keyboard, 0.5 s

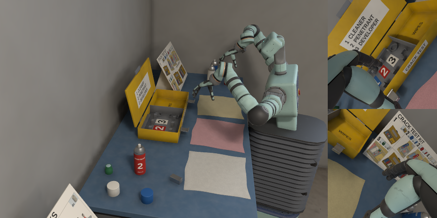R 418 684 1797, 3 100 -3, -91 4 40, 81, tips 13 -10 103, 18 89 104, 3 90 105. L 228 729 1438, 0 100 0, 92 0 -39, 81, tips 13 10 103, 18 -89 104, 3 -90 105. Base. Camera 946, 1 49 87, 100 -2 0

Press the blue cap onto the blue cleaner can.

R> d33 f39 w13 k23 e13 l18
